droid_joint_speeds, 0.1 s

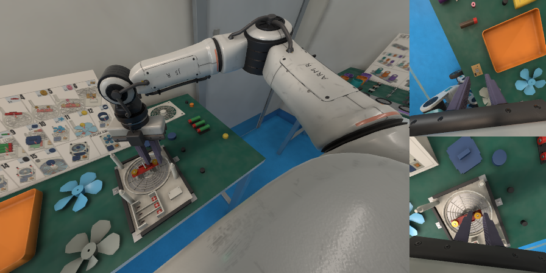R joints 105 19 -105 94 -77 79 -78, 450 -48 62, 0 0 -100, -49 -87 0, 28. L joints 115 80 -96 130 106 -102 -51, 316 326 136, 0 0 -100, 98 -22 0, 39. Torso joints 275. Base. Head -34 46. Camera 137 -45 445, 58 -39 -72, -55 -83 0

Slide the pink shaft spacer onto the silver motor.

[-0.05, -0.02, 0.04, -0.04, -0.02, 0.07, -2.20, 0.78, 0.00, 0.00, 0.00, 0.00, 0.00, 0.00, 0.00, 0.69, -0.001, 0.000, 0.000, 0.00, 0.00, 0.00]
